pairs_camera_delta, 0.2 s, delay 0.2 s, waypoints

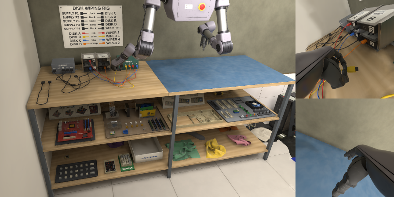R 476 -444 2017, -3 88 48, 9 -47 88, 96, tips 15 -12 123, 26 105 124, 5 106 125, -16 106 122, -40 102 103. L -244 -213 1830, -5 78 62, 98 -7 17, 0, tips 16 -39 108, 21 -50 110, 5 -44 66, -12 -42 58, -27 -39 53. Base. Camera 736, 3 -88 -47

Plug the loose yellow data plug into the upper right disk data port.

R: position x=+0 y=+0 z=+0 rotation rx=+0.0 ry=-0.2 rz=-0.3 | L: position x=-52 y=-45 z=-22 rotation rx=+0.2 ry=-15.8 rz=-8.4 thumb thumb_x=+1 thumb_y=-8 thumb_z=-4 index index_x=-1 index_y=+8 index_z=-5 middle middle_x=+0 middle_y=-1 middle_z=-3 ring ring_x=+0 ring_y=-1 ring_z=-2 little little_x=+0 little_y=-1 little_z=-2 | base forward=+0 left=+0 turn_left=-0.1
